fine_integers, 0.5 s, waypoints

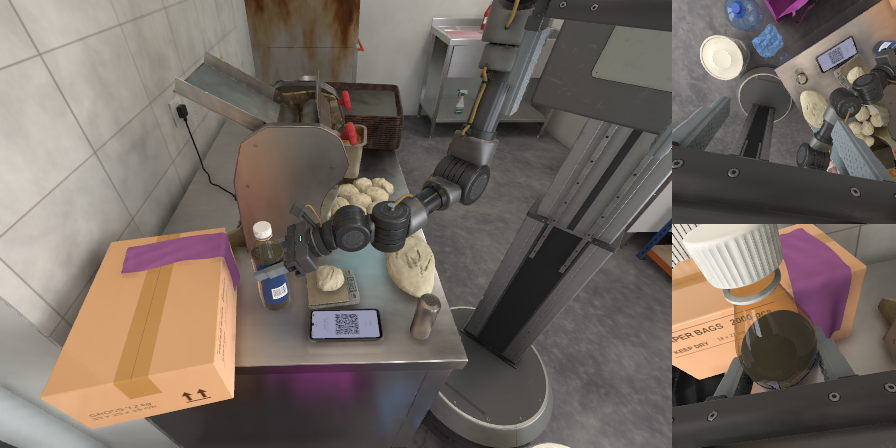R 590 -456 145, 69 -59 -41, -65 -76 0, 56. L 452 -67 538, 0 0 -100, 0 -100 0, 110. Camera 805 -42 650, -55 -51 -66, -69 73 1
58983,-45600,14473,22153,-8170,14316,5578,45242,-6677,53791,-31411,-13,9,11000

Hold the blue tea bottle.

58353,-45045,19486,22168,-8159,14281,4447,45229,-6684,53790,-31412,-11,8,11000
